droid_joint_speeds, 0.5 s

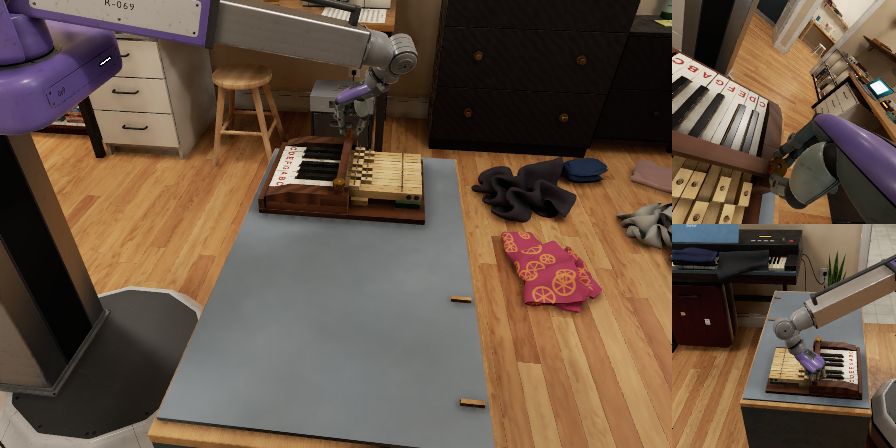R joints -26 74 285 26 -101 -136, 600 350 101, 0 0 -100, -95 32 0, 16, tips 14 31 122, 24 63 123, 6 61 123, -8 30 73, -17 31 64. Torso joints 688. Base. Camera 699 -758 663, -9 79 -61, 99 12 0

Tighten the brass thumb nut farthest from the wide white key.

[0.11, -0.08, -0.184, 0.42, 1.06, 1.39, 0.99, 0.000, 0.000, 0.000, 0.000, 0.000, 0.000, 0.000, 0.000, 0.000, 0.001, -0.004, -0.013, 0.000, 0.000, -0.009, 0.000, 0.000, 0.000, 0.000]
